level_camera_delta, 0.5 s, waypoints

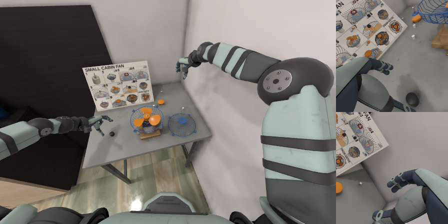R 73 322 564, -9 98 19, -48 -21 85, 48, tips 13 8 105, 20 69 105, 5 69 105, -9 34 55. L -351 540 359, 32 95 0, -15 5 -99, 81, tips 12 7 104, 20 -88 105, 5 -87 105, -8 -34 55. Base. Camera 621, 0 75 66, 100 0 0

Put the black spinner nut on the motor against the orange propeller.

R500499499500500500501t500499500i500500500m500500500r500500500 L510499499534480540467t500483500i500516501m500516500r500500500 B500500500
